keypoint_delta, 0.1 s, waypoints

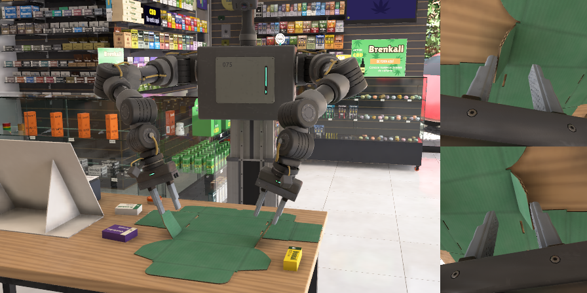R -148 415 1291, 33 94 -11, -90 35 27, 42. L 119 414 1211, -33 94 9, -90 -35 26, 41. Base. Camera 494, 0 18 98, 100 1 0

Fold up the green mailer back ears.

R543519486526477494542491489 L458520512473476510457490514 B500500501
